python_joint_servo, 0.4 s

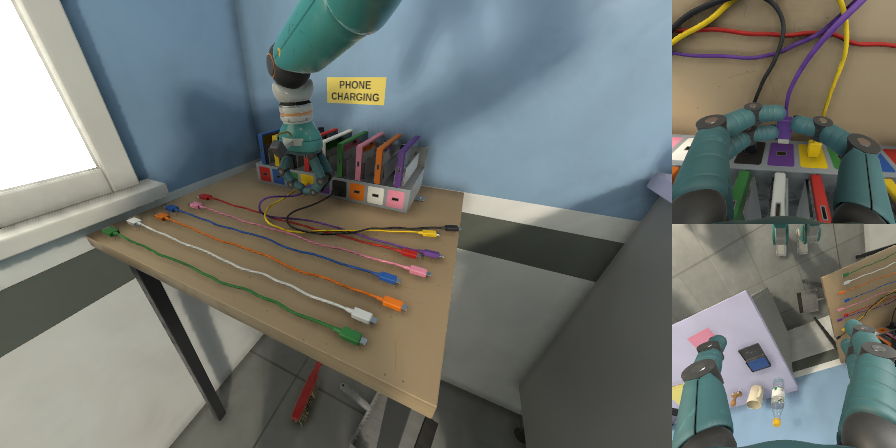R joints 117 52 -54 97 120 -115 -8, 361 -92 447, 0 0 -100, 0 100 0, 126, tips 0 -75 146, 12 74 147, -12 74 147. L joints 98 7 122 87 -81 -73 -148, 470 464 36, 7 -1 -100, -32 95 -3, 7, tips 0 15 129, 12 -6 130, -12 -13 130. Torso joints 477. Base. Head 46 31. Camera 171 65 254, 60 62 -52, 72 -70 0
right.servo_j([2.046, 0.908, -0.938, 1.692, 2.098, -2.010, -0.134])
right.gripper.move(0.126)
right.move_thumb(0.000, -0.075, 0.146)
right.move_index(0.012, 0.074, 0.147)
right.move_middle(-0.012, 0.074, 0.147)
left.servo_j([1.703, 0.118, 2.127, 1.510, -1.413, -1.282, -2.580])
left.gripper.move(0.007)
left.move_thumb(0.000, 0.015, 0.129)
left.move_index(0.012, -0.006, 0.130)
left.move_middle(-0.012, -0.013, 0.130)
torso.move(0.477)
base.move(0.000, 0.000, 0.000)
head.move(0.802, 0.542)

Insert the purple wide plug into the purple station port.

right.servo_j([2.046, 0.907, -0.939, 1.691, 2.098, -2.011, -0.134])
left.servo_j([1.662, 0.159, 2.131, 1.401, -1.404, -1.279, -2.530])
left.gripper.move(0.000)
left.move_thumb(0.000, 0.002, 0.122)
left.move_index(0.012, 0.004, 0.124)
left.move_middle(-0.012, -0.003, 0.125)
head.move(0.799, 0.541)
